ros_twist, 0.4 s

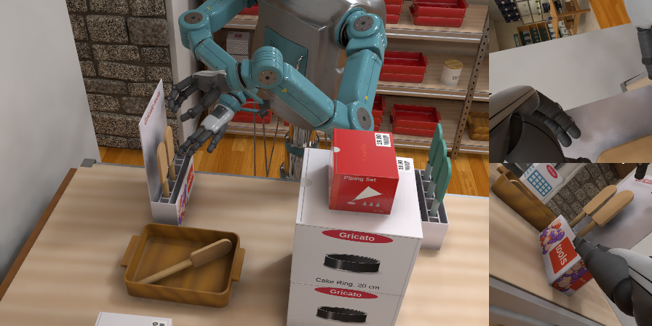R 510 155 1156, 41 4 -91, 88 27 40, 30, tips 56 104 74, 27 143 97, 5 153 102. L 612 218 1372, 85 -4 -52, 0 100 -6, 26, tips 15 -26 124, 21 -67 125, 4 -67 125. Camera 1095 1087 2041, -47 -61 -64, -80 61 0

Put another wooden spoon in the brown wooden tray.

right_twist: {linear: {x: 0.000, y: 0.000, z: 0.000}, angular: {x: 0.00, y: 0.00, z: 0.00}}
right_gripper: {position: 0.015}
right_thumb: {thumb_x: 0.000, thumb_y: 0.000, thumb_z: 0.000}
right_index: {index_x: 0.000, index_y: 0.000, index_z: 0.000}
right_middle: {middle_x: 0.000, middle_y: 0.000, middle_z: 0.000}
left_twist: {linear: {x: 0.003, y: -0.024, z: 0.000}, angular: {x: 0.12, y: -0.07, z: -0.16}}
left_gripper: {position: 0.026}
left_thumb: {thumb_x: 0.000, thumb_y: 0.000, thumb_z: 0.000}
left_index: {index_x: 0.000, index_y: 0.000, index_z: 0.000}
left_middle: {middle_x: 0.000, middle_y: 0.000, middle_z: 0.000}
